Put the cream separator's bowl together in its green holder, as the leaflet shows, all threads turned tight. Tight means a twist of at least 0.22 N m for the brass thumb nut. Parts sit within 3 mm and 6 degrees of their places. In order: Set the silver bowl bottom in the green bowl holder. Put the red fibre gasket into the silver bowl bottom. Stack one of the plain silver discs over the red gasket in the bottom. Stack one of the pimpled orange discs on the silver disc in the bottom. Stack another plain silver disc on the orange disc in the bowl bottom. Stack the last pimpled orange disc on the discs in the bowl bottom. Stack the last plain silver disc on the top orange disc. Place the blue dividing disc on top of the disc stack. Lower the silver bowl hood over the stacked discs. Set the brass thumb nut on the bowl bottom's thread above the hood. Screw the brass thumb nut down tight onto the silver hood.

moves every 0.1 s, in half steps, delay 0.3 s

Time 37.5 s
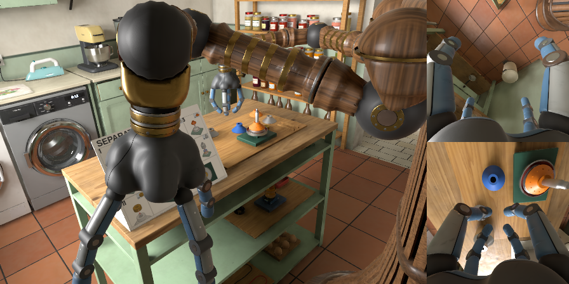C526 R505635598501600499485499401043t500469679i532500678m500531678r468500679e608559610 L473585338485599500569510571195t500610679i610500679m500390679r390500679e486526441

R470524510
hold
hold
hold
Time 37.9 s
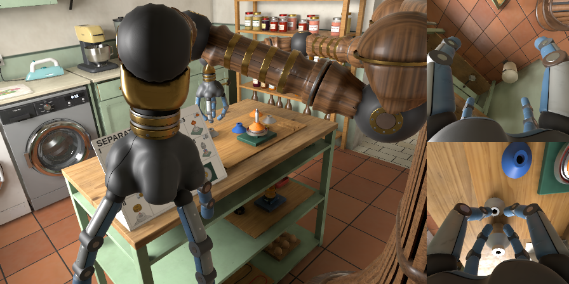C526 R489645603501600499485499401043t500469679i532500678m500531678r468500679e593566605 L472585339486599500569510572195t500610679i610500679m500390679r390500679e486527441

hold
hold
hold
R500500498
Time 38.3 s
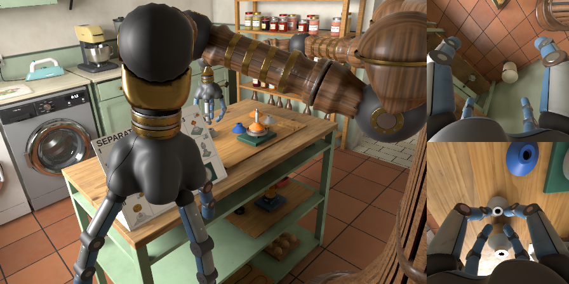C526 R488646604500600500485500401043t500469679i532500678m500531678r468500679e592567605 L473585338486599500569510572195t500610679i610500679m500390679r390500679e486527441

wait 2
R502500498
R502514498
R502530498e491514495
R502542498
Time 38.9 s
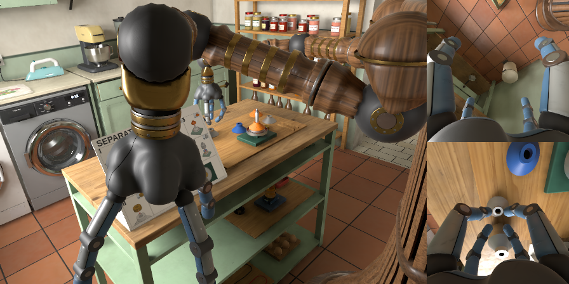C526 R487647604500600500485500401043t500469679i532500678m500531678r468500679e592567604 L473585338486599500569510572195t500610679i610500679m500390679r390500679e486527441

R500544500t500503500i498500500m500498500r502500500
R502538498t500505500i496500500m500496500r505500500
R502526498t500505500
Rt500505500i496500500m500496500r505500500
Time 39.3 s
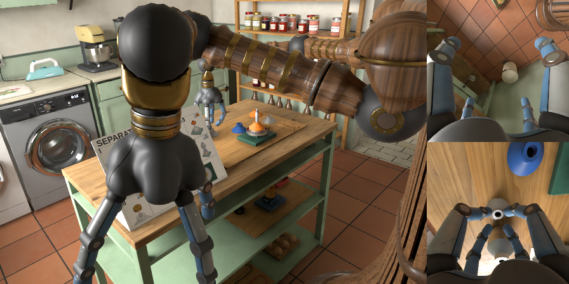C526 R487653604500600500485500401043t500469679i532500678m500531678r468500679e591569604 L473585338486599500569510572195t500610679i610500679m500390679r390500679e486527441

R502502498t500505500i496500500m500496500r505500500
Rt500505500i496500500m500496500r505500500
Rt500505500i496500500m500499500r505500500
Rt500500499i496500500m500501500r500500499
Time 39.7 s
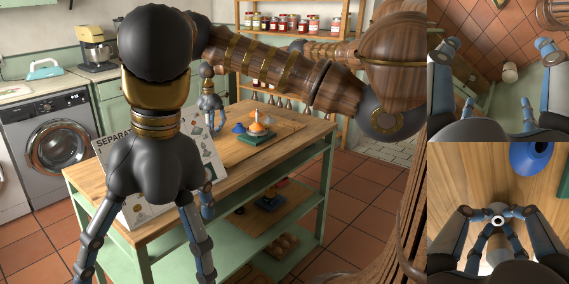C526 R487659604500600500485500401034t500474679i528500678m500528678r473500679e591573604 L473585338486599500569510572195t500610679i610500679m500390679r390500679e486527441

R502500500t500502499i500501500m500499499r502500499
Rt500505497i495500497m500493497r507500496
Rt500507497i493500496m500491496r509500496
Rm500491497
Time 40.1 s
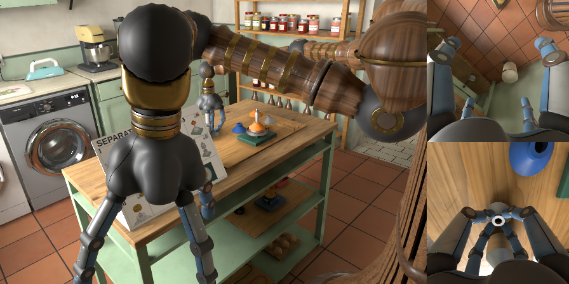C526 R487659604500600500485500401030t500477680i525500679m500526679r476500680e591573604 L473585338486599500569510572195t500610679i610500679m500390679r390500679e486527441

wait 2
R504484499r507500497
R510462497e502480502
R525436491500502500500i493500497m499493496r507499497e519466511
R543422483t500506497i492500496m499491495r508499496e534460517
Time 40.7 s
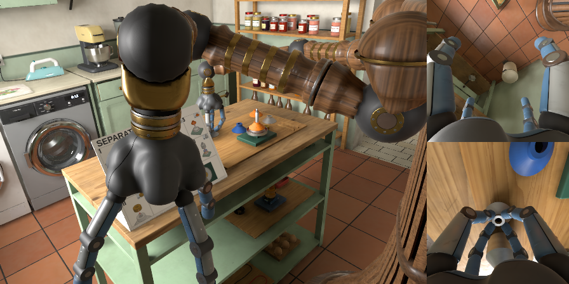C526 R487659604500600500485500401027t500479679i524500678m500525679r478500678e591573604 L473585338486599500569510572195t500610679i610500679m500390679r390500679e486527441

R559422480500504500500t500507497i491500496m499490495r510499496e546462520
R567424479500504500500t500508496i490500495m500490495r511500495e554460521
R574430475498504500500t500509495i488500494m500489494r512500494e558466520
R574430475498504498500t500510495i487500494m500487494r513499493e557464514
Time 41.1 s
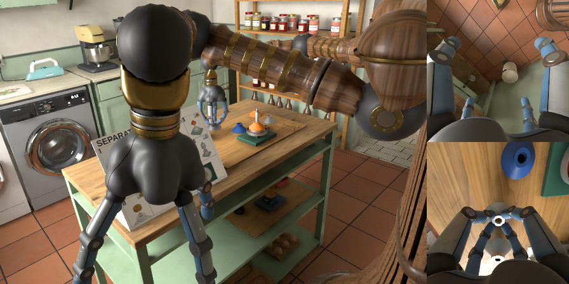C526 R492647602500600500484500401026t500479678i523500678m500524678r478500678e597567607 L473585338486599500569510572195t500610679i610500679m500390679r390500679e486527441

R574432475498504498500e553460511
R576438474498504498500i486500493r513499493
R580440472498504500500m499487493
R589454471498504498500e568478507
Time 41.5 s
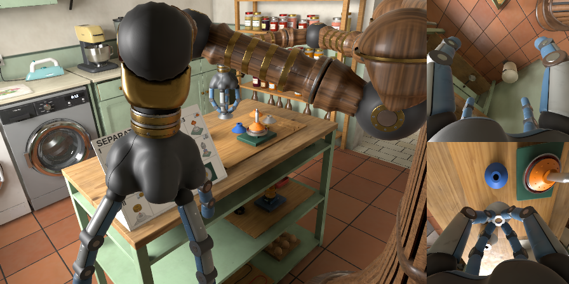C526 R505633598499600501481500402025t500479678i523500678m501524678r479501678e612557611 L473585338486599500569510572195t500610679i610500679m500390679r390500679e486527441

R591472470e568484505
R587488469498502498500e566492503
R572502475
R549506482
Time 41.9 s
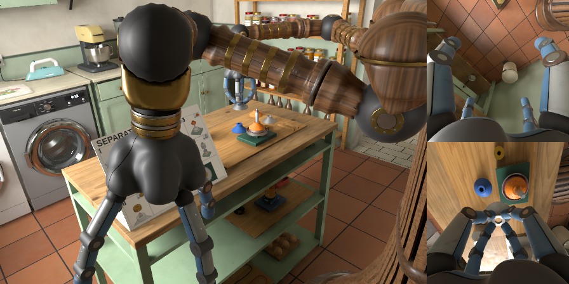C526 R522621592499600501479501402025t500479678i523500678m501524678r479500678e628551613 L473585338486599500569510572195t500610679i610500679m500390679r390500679e486527441

R523506491
R507502495t500508496i489500495m499489495r511499495
Rt500507497i491500496m499492496r509499496
hold
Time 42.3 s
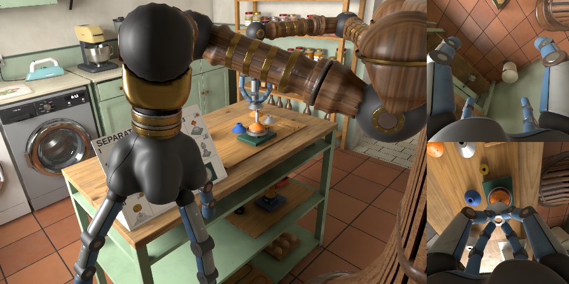C526 R539619587499600501477501403025t500479678i523500678m501524678r479500678e641550613 L473585338486599500569510572195t500610679i610500679m500390679r390500679e486527441

hold
hold
R502496498
hold
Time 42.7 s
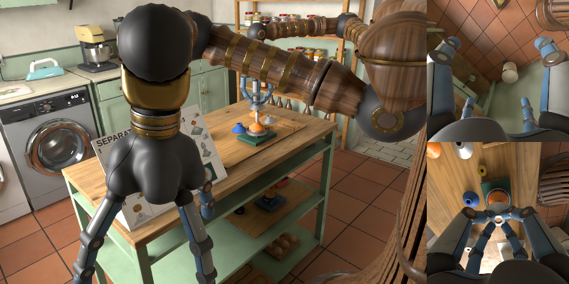C526 R540620586500600500477500403025t500479679i523500678m501524678r479500678e641551613 L473585339486599500569510572195t500610679i610500679m500390679r390500679e486527441

R502498498
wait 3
R500514498
R500530500
R500544500e492520501
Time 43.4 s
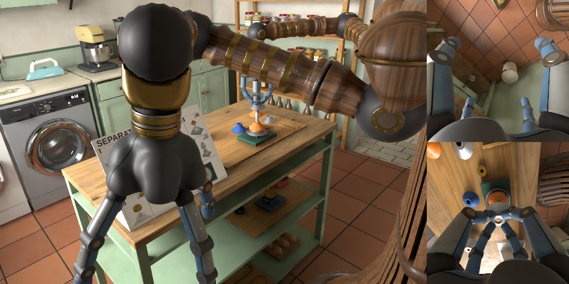C526 R541620586500600500477500403025t500479679i523500678m500524678r479500678e642551613 L473585339486599500569510572195t500610679i610500679m500390679r390500679e486527441

R500550500
R502558498
R503562496t500509495i489500494m500489495r511499494
R503556496t500508496i490500495m500491496r510499495
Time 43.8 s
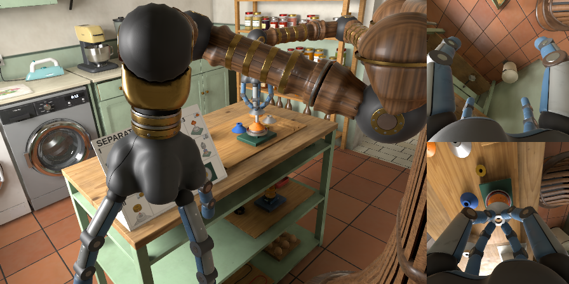C526 R541627587500600500477500403025t500479679i523500678m500524678r479500678e641554614 L473585339486599500569510572195t500610679i610500679m500390679r390500679e486528441

R502542498t500506496i492500496m500493496r508499496
R500522498t500502499i497500499m500497499r503500499e494510499
R501508496t500499500i501500500m500501500r499500500
R500500498t500499500i502500500m500501500r498500500
